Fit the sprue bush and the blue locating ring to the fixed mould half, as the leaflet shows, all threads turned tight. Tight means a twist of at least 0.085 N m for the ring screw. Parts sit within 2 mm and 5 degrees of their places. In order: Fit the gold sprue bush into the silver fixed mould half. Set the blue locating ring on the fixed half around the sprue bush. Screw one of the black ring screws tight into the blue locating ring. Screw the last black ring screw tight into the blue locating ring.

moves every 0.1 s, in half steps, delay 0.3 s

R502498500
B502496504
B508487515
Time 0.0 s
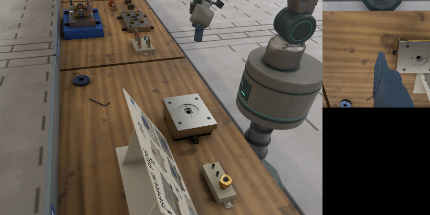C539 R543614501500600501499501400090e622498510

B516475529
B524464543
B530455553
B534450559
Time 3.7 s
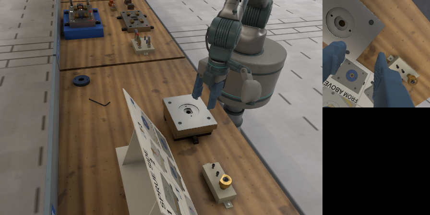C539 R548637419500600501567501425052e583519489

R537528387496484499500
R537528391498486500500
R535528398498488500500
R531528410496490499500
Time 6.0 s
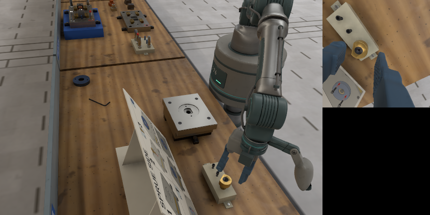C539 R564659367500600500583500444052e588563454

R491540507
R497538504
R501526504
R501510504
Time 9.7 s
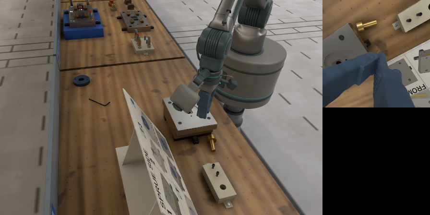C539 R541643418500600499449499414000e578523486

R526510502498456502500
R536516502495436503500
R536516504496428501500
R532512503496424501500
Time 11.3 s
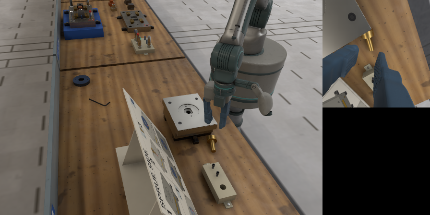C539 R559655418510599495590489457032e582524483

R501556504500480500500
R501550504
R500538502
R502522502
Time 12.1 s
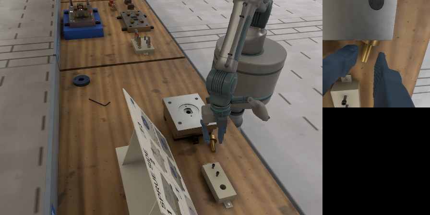C539 R560674419514599501599486503032e577536473

R500506502498502500500
R500520502498504498500
R499530504500506498500
R498532502500504500500
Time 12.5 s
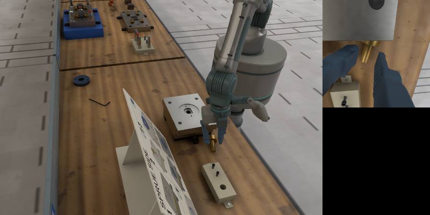C539 R560674418514599501599486502032e577536473

R498526502
R499520504
R500510502
hold
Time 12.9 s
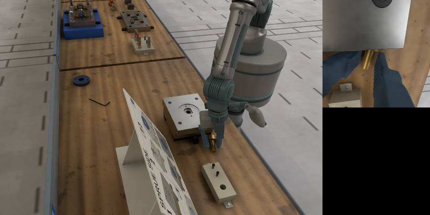C539 R560680418514599500599486499027e576540471

hold
R500496502500502500473
R497498504
hold
R500498502
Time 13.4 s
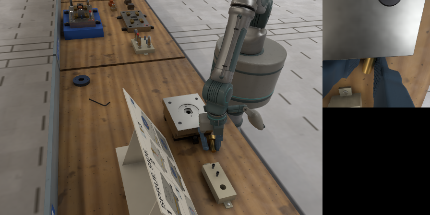C539 R559683419514599500599486500027e575542470

R502496502500500502500
hold
hold
hold
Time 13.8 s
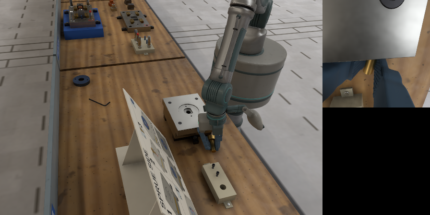C539 R559683419515599500599485499017e574542470

R505484497500508500500
R510474489500518500500
R513476484500538500500
R515486482500554500500
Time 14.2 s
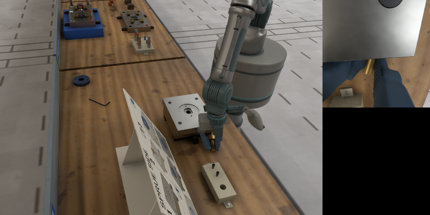C539 R559683419514599500599486499017e575542470

R513494482500564500500
R513494484498566500500
R511496486498564500500
R510496488498564500500
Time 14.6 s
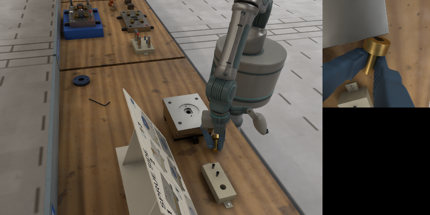C539 R561680415513599497596486474017e577540471

R510496488500564500500
R511494486500566500500
R511494486500566500500
R513496486500564500500
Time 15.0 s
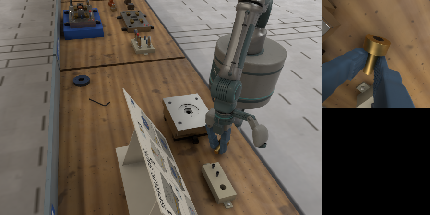C539 R563680412510599490573486433017e579539470

R515500482500558500500
R515504482500550500500
R512510488500530500500
R505512497
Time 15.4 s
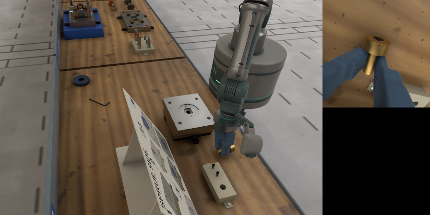C539 R565679408505599487534486407017e582538469

R502508500498502500500
hold
hold
hold
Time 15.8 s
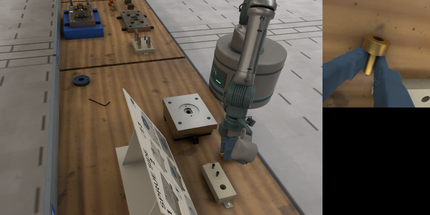C539 R567682405502599486512486402017e585541467

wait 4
R502498500500500500510
hold
hold
hold
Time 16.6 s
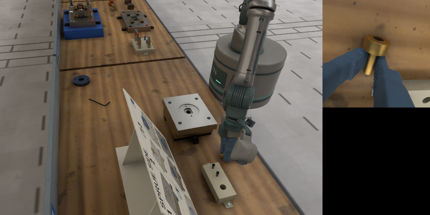C539 R567683405502599486511486402017e585541467

R500496502
R500494500
R502482498
R502464498
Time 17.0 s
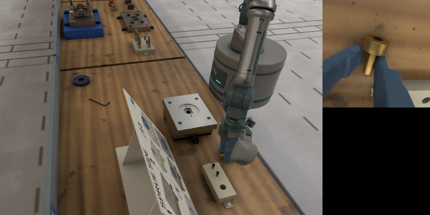C539 R568683405502599486511486402027e585541467

R506452501503502509500
R513452504504502525500
R526462502506502539500
R536476500506504546500
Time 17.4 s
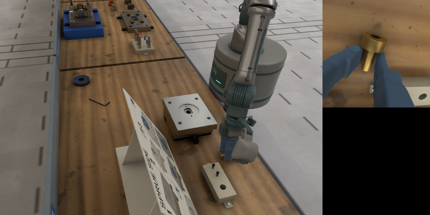C539 R567681404502599486511486402027e585539468

R537486498505504543500
R533490495503504533500
R525492498501502518500
R512494502501500508500
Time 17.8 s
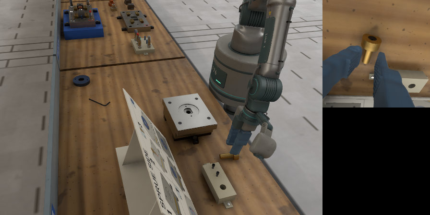C539 R572672404479597490512492401027e597534469

R504496503
R502498502
hold
hold
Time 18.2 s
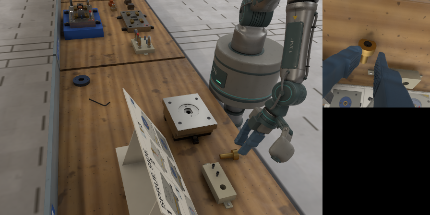C539 R577671403464593491512495401027e605535467

hold
R501498504
hold
hold
R502496502
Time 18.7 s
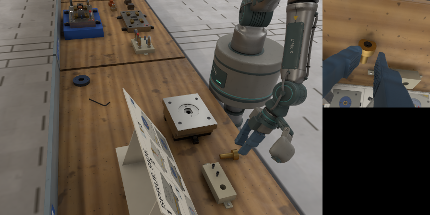C539 R577671403464593491512495401027e605535467

hold
R502498502500500500521
R500502502500500502500
R498506502499500504500
R496510499
R494514499
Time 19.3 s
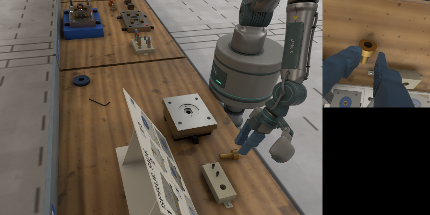C539 R577671403464593491512495401027e605535467

R492520501
R489524502
R490522500
R490520500
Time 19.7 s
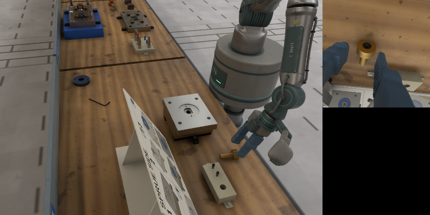C539 R576674403462592491512495401048e605537465

R494516501
R496512501
R498506500498500502500
R500502502
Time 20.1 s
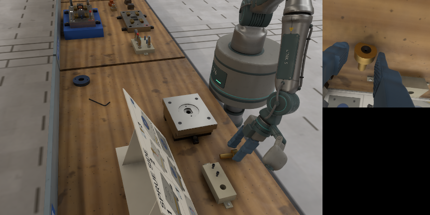C539 R573679403462592491512495401048e604541463

hold
R502498502500500500500
hold
hold
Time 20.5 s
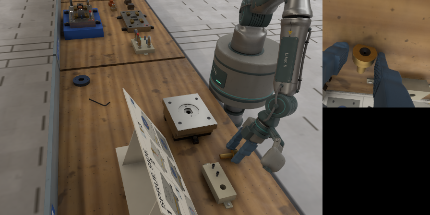C539 R573681402462592491512495401048e603543462

R499498506500500500460
R498498510500500500460
R499498508500500500460
R501496504498500500460
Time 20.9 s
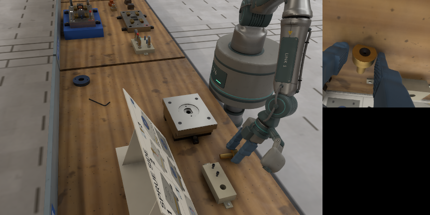C539 R573681402462592491512495401048e603543462

R501496504500500500490
R501496504500500500490
R500496502500500500490
hold
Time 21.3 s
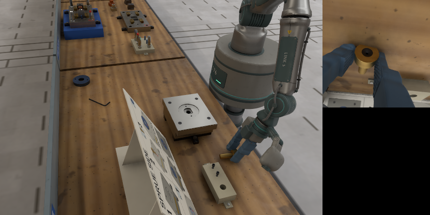C539 R573681403462592490512494401037e603543462

hold
hold
R501474504
R502454502500496498500
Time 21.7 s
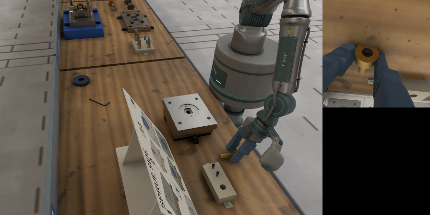C539 R572681403462592491512495401037e603542462

R504448501501482492500
R506460501503468484500
R504468501505460481500
R504472501507456481500
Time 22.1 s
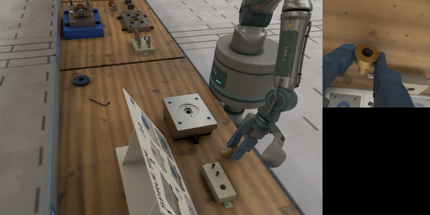C539 R573676403463592490514495401037e603539464

R504476499509456481500
R505476497509456481500
R503478496511456482500
R501480496513454482500
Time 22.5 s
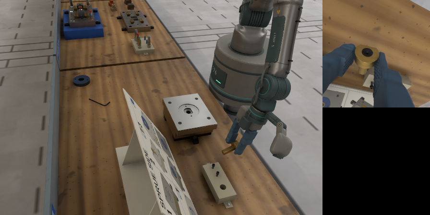C539 R573670403479597485542495409037e598533470

R501482496515454484500
R499484496517456485500
R499484494516456487500
R499486494516456489500
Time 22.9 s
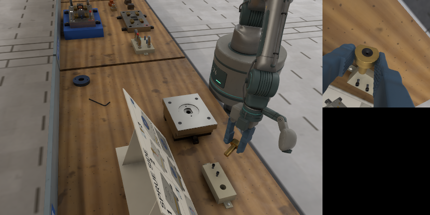C539 R573667402496599490568496427037e593532471

R497488495518456491500
R495490495520456491500
R495490495519456493500
R495492495521456495500
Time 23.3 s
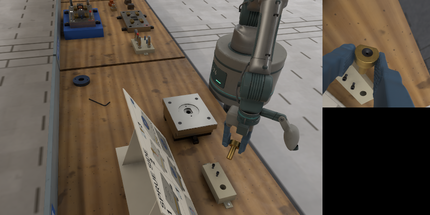C539 R573664400506600503587496451037e589537469

R495492495521456497500
R493494495520456499500
R491492494520456499500
R493492495520456501500
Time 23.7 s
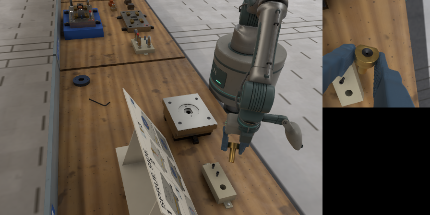C539 R572663399508598517597496477037e588545463

R493494495520456503500
R491494494521456506500
R489494494521456508500
R489494492519456509500
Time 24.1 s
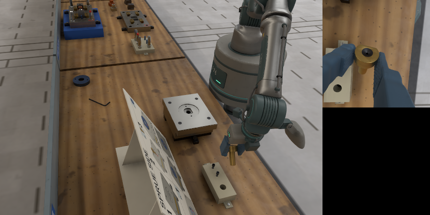C539 R569662397499594535599497512037e590556457

R489492494518456511500
R489492492518456513500
R487492492516456513500
R488492490516456515500
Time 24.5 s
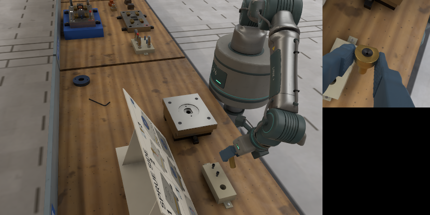C539 R567662394481587545591497542037e594566452

R488492488513456516500
R490492488513456518500
R488492488511456518500
R486490486509456518500
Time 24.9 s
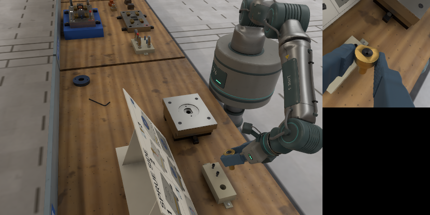C539 R564661392459579546573498569037e600571449

R487490484509456520500
R489490484507456519500
R489490482505456521500
R487490480505456521500
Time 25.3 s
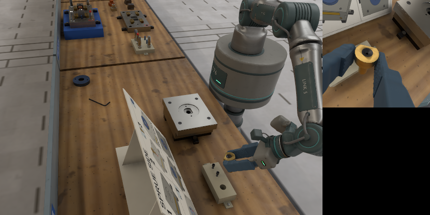C539 R561660388436569535548499588037e606570449

R486490477503456521500
R484492475501458520500
R485498471499466518500
R485506471500474514500
